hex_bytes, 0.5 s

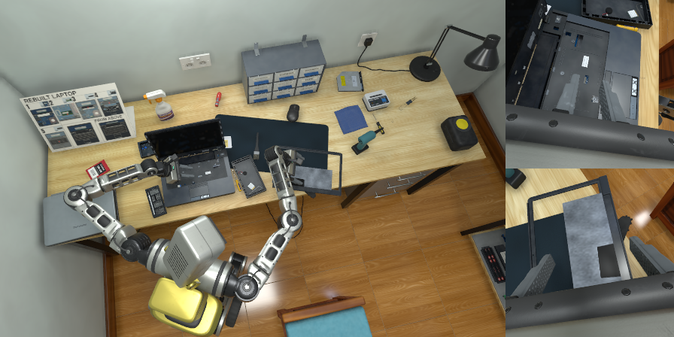R 230 1409 528, 65 76 -7, -13 1 -99, 110. L -282 1415 520, 69 71 16, 23 0 -97, 30. Base. Camera 1511, 1 93 36, 100 -1 0

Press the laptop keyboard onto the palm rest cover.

81A7F48077E68117FB0008DB868646800800800BA2800800800
